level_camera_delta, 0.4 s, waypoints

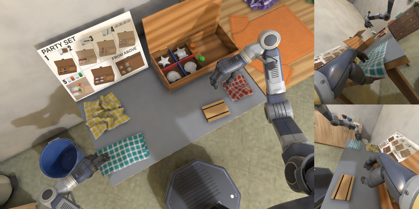R 257 763 343, -14 92 -37, -97 -20 -14, 29, tips 15 24 124, 23 69 125, 7 69 125, -10 40 66, -21 39 59. L -264 941 37, 45 78 43, -57 62 -53, 60, tips 15 -10 125, 24 -86 126, 6 -83 125, -10 -40 66, -21 -39 59. Base. Camera 946, -1 95 32, 100 1 0

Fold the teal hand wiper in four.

R500500500500500500501t500500500i500500500m500500500r500500500l500500500 L498496498497500503488t500494500i500508500m500507500r500500500l500501500 B500500500
